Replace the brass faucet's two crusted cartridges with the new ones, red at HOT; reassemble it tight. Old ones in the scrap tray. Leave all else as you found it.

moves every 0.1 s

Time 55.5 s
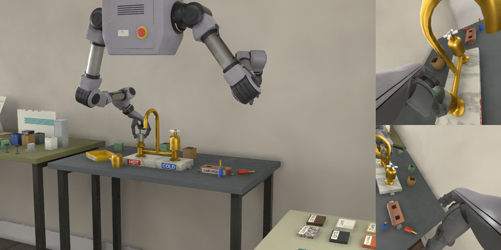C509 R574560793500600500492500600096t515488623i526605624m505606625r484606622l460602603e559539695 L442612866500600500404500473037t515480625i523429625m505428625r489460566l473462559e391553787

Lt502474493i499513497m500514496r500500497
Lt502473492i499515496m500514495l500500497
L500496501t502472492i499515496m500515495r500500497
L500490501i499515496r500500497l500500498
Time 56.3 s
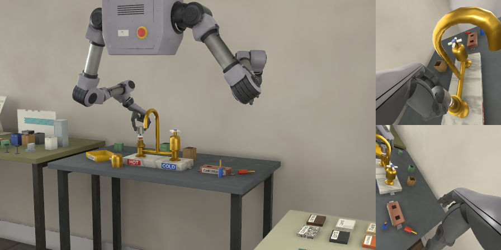C509 R574560793500600500492500600096t515488623i526605624m505606625r484606622l460602603e559539695 L442601866500600501404500473034t515479624i522431625m505430625r489460558l473462554e388551788

L498474495
L495479488
L490493478r500499499l500499498
L486511468
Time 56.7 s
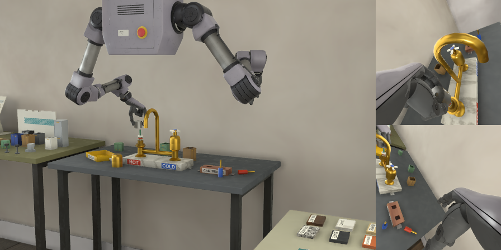C509 R574560794500600500492500600096t515488623i526605624m505606625r484606622l460602603e559539695 L440594861500600501404500473034t515479624i522431625m505429625r488459557l473461552e381549785

L484524462
L484529462
L486532465
L488537468
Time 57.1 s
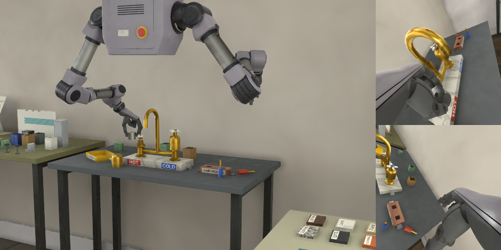C509 R574560793500600500492500600096t515488623i526605624m505606625r484606622l460602603e559539695 L433608843500600500404500473034t515479624i522431625m505429625r488458556l472460551e374547770

L491541474
L494545481
L497546488
L499546494
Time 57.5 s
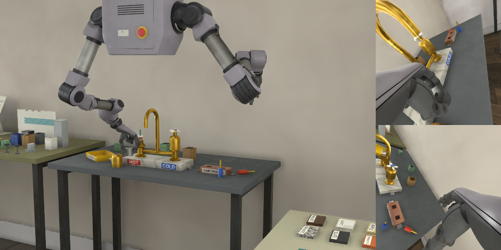C509 R574560793500600500492500600096t515488623i526605624m505606625r484606622l460602603e559539695 L431626836500600500404500473034t515479624i522431625m505429625r488458556l472460551e379548762

L499541497t504472491r500499499l500499500
L500530499
L500521500
L500515500
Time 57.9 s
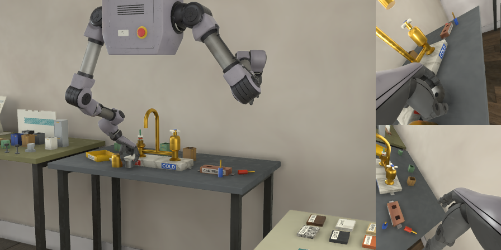C509 R574560793500600500492500600096t515488623i526605624m505606625r484606622l460602603e559539695 L431641835500600500404500473034t516479624i522431625m505430625r488457555l472459551e385551765

L500509500
L500504500
hold
hold
Lt501486497i499508498m500508498
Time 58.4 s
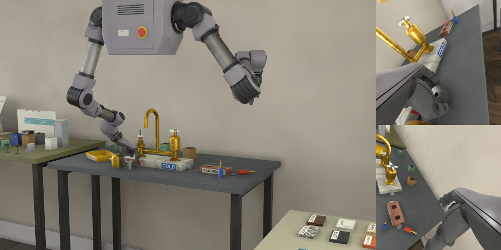C509 R574560793500600500492500600096t515488623i526605624m505606625r484606622l460602603e559539695 L431643835500600500404500473034t516479624i522431625m505430625r488457555l472459551e387552766

Lt501500500i500501500m500501500
Lt500501500i500499500m500499500
hold
Lt500499500i500499500m500499500
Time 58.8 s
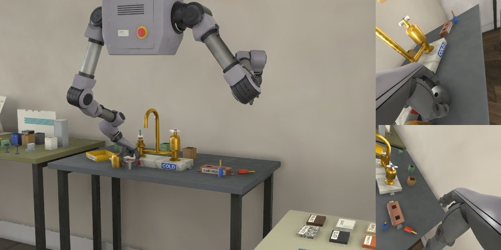C509 R574560793500600500492500600096t515488623i526605624m505606625r484606622l460602603e559539695 L431643835500600500404500473038t516481624i523429625m505428625r488457555l472459551e387552766

Lt500501500i500499500m500499500
Lt500504500i501495500m500495500r500500501
Lt500507500i501491500m500492500r500502505l500502504
Lt499505500m500494500r500503506l500501504
Lt499502500i500496500r500503507l500501504
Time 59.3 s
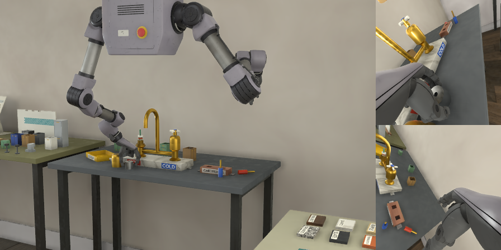C509 R574560793500600500492500600096t515488623i526605624m505606625r484606622l460602603e559539695 L431643835500600500404500473051t516487624i523421625m505421626r488459560l473461554e387552766

Lr500501506l500501504
Ll500501504
L500497500l500501504
L500490500
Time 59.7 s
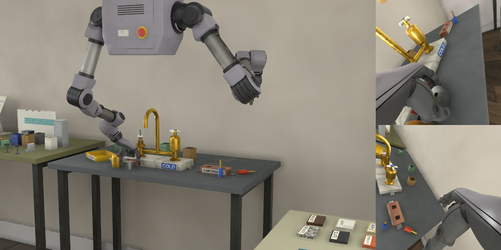C509 R574560793500600500492500600096t515488623i526605624m505606625r484606622l460602603e559539695 L431642835500600500404500473052t515487624i523420625m505420626r489460565l473462559e387552766

L500479501r500500501
L500467501
L501458504500500499500
L503454509
